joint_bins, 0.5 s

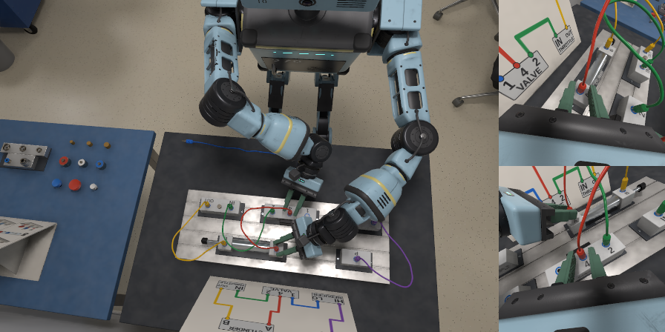R joints 132 -6 -125 94 -125 83 131, 568 3 80, 75 -27 -60, -34 -94 0, 25. L joints 103 17 -83 59 -68 40 -46, 689 -20 80, 28 -75 -60, -94 -35 0, 25. Torso joints 391. Base. Camera 856 5 1154, -36 -13 -92, -13 99 -9

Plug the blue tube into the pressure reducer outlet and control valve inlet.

144 145 146 162 139 122 114 58 156 148 116 160 119 150 162 58 128 128 128 128
